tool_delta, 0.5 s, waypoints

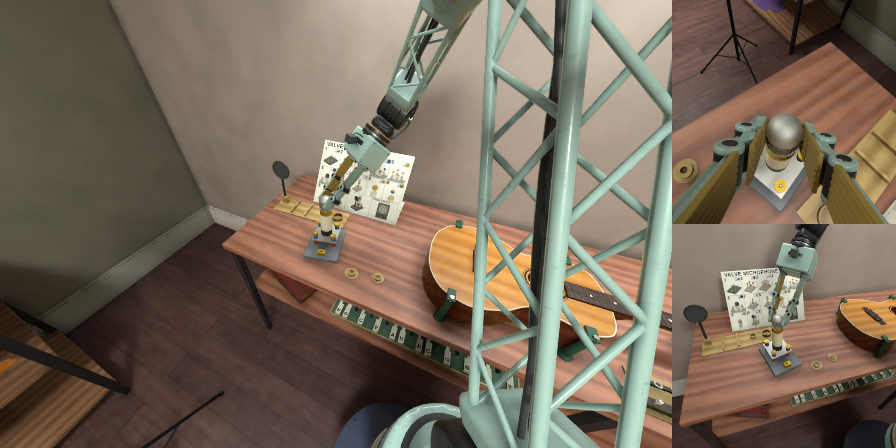R -27 447 623, -59 79 -19, -32 -1 95, 40. Base. Head -5 42. Camera 653, 0 67 74, 100 0 0

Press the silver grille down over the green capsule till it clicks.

R496500503500500500491 B500500500
